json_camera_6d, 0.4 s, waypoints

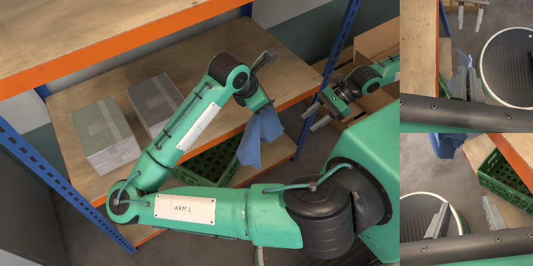R 376 -40 980, -68 61 41, -26 -72 65, 50. L 186 -83 791, 59 24 77, 33 80 -50, 3. Camera 1412, -7 -58 -81
{"right": {"position": [0.376, -0.040, 0.980], "rotation": [-0.690, -0.332, -0.643, -0.256, -0.719, 0.646], "gripper": 0.050}, "left": {"position": [0.186, -0.083, 0.791], "rotation": [0.737, -0.550, -0.393, 0.328, 0.799, -0.504], "gripper": 0.003}}

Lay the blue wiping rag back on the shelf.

{"right": {"position": [0.376, -0.040, 0.980], "rotation": [-0.690, -0.332, -0.643, -0.256, -0.719, 0.646], "gripper": 0.050}, "left": {"position": [0.182, -0.086, 0.791], "rotation": [0.814, -0.298, -0.498, 0.105, 0.919, -0.379], "gripper": 0.000}}
